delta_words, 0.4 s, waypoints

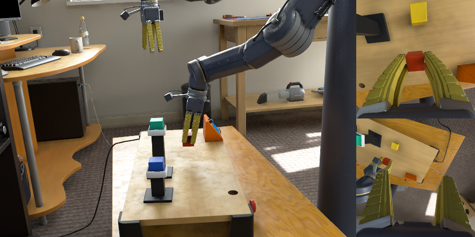R -103 151 1401, 0 100 0, -27 0 96, 110. L 13 439 1229, -22 98 1, 3 0 100, 37. Camera 594, -2 29 96, 100 5 0

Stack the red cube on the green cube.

L left 48 up 144 near 59 tipaway 0 close 10
